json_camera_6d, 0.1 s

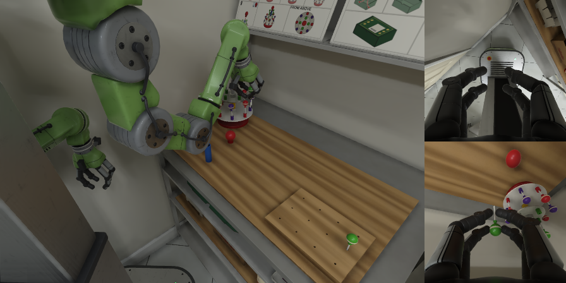R 137 -183 883, 29 47 83, -85 -27 45, 3, tips 18 -11 145, 18 8 144, -18 17 146, -18 -17 146. L -393 142 837, 5 80 60, 100 -1 -7, 29, tips 18 23 147, 18 -22 146, -18 -22 146, -18 22 146. Base. Camera 619, -6 -80 -60
{"right": {"position": [0.137, -0.183, 0.883], "rotation": [-0.438, 0.839, -0.323, -0.851, -0.271, 0.449], "gripper": 0.003, "thumb": [0.018, -0.011, 0.145], "index": [0.018, 0.008, 0.144], "middle": [-0.018, 0.017, 0.146], "ring": [-0.018, -0.017, 0.146]}, "left": {"position": [-0.393, 0.142, 0.837], "rotation": [0.049, -0.603, 0.796, 0.997, -0.013, -0.072], "gripper": 0.029, "thumb": [0.018, 0.023, 0.147], "index": [0.018, -0.022, 0.146], "middle": [-0.018, -0.022, 0.146], "ring": [-0.018, 0.022, 0.146]}, "base": [0.000, 0.000, 0.000]}

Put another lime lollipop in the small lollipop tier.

{"right": {"position": [0.122, -0.216, 0.917], "rotation": [-0.327, 0.871, -0.366, -0.916, -0.196, 0.350], "gripper": 0.003, "thumb": [0.018, -0.011, 0.145], "index": [0.018, 0.009, 0.144], "middle": [-0.018, 0.009, 0.144], "ring": [-0.018, -0.009, 0.144]}, "left": {"position": [-0.394, 0.143, 0.837], "rotation": [0.049, -0.604, 0.796, 0.997, -0.014, -0.072], "gripper": 0.029, "thumb": [0.018, 0.023, 0.147], "index": [0.018, -0.023, 0.147], "middle": [-0.018, -0.023, 0.147], "ring": [-0.018, 0.023, 0.147]}, "base": [0.000, 0.000, 0.000]}
